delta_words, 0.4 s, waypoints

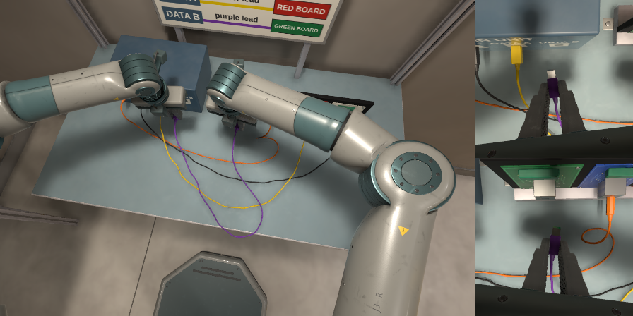R -9 662 336, 6 98 17, 94 0 -33, 15. L -205 669 378, 1 98 20, 100 0 -4, 15. Base. Camera 769, -2 94 33, 100 2 0

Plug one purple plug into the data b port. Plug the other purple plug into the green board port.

R left 4 down 26 away 28 tipaway 1 ccw 10 close 15 L right 5 down 20 away 18 cw 7 close 15 B500500500
